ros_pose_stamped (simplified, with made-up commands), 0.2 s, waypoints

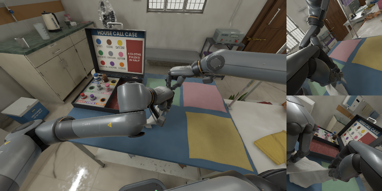R 486 -221 176, 7 22 -97, 69 69 20, 0, tips 15 36 124, 24 48 124, 6 48 125, -14 43 56. L 385 -169 163, 10 -27 -96, -55 79 -28, 0, tips 17 -35 125, 24 -52 125, 6 -50 124, -14 -43 56. Base. Head -11 46. Camera 129 -16 521, 68 -14 -72, -20 -98 0
right_pose: {position: {x: 0.4863, y: -0.2207, z: 0.1763}, orientation: {x: -0.373, y: -0.921, z: -0.115, w: 0.008}}
right_gripper: {position: 0.0000}
right_thumb: {thumb_x: 0.0149, thumb_y: 0.0360, thumb_z: 0.1244}
right_index: {index_x: 0.0235, index_y: 0.0478, index_z: 0.1241}
right_middle: {middle_x: 0.0056, middle_y: 0.0480, middle_z: 0.1254}
right_ring: {ring_x: -0.0136, ring_y: 0.0427, ring_z: 0.0563}
left_pose: {position: {x: 0.3847, y: -0.1686, z: 0.1632}, orientation: {x: -0.291, y: 0.946, z: -0.143, w: 0.008}}
left_gripper: {position: 0.0000}
left_thumb: {thumb_x: 0.0170, thumb_y: -0.0345, thumb_z: 0.1249}
left_index: {index_x: 0.0239, index_y: -0.0522, index_z: 0.1253}
left_middle: {middle_x: 0.0056, middle_y: -0.0499, middle_z: 0.1236}
left_ring: {ring_x: -0.0136, ring_y: -0.0434, ring_z: 0.0560}
base: {forward: 0.0000, left: 0.0000, turn_left: 0.000}
head: {pan: -0.200, tilt: 0.799}

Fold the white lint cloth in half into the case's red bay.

right_pose: {position: {x: 0.4837, y: -0.2338, z: 0.1581}, orientation: {x: -0.372, y: -0.922, z: -0.108, w: 0.008}}
right_thumb: {thumb_x: 0.0184, thumb_y: 0.0563, thumb_z: 0.1177}
right_index: {index_x: 0.0228, index_y: 0.0409, index_z: 0.1212}
right_middle: {middle_x: 0.0056, middle_y: 0.0396, middle_z: 0.1207}
right_ring: {ring_x: -0.0135, ring_y: 0.0428, ring_z: 0.0562}
left_pose: {position: {x: 0.3796, y: -0.1811, z: 0.1452}, orientation: {x: -0.298, y: 0.942, z: -0.155, w: 0.013}}
left_thumb: {thumb_x: 0.0184, thumb_y: -0.0569, thumb_z: 0.1178}
left_index: {index_x: 0.0228, index_y: -0.0399, index_z: 0.1211}
left_middle: {middle_x: 0.0056, middle_y: -0.0437, middle_z: 0.1205}
left_ring: {ring_x: -0.0134, ring_y: -0.0434, ring_z: 0.0560}
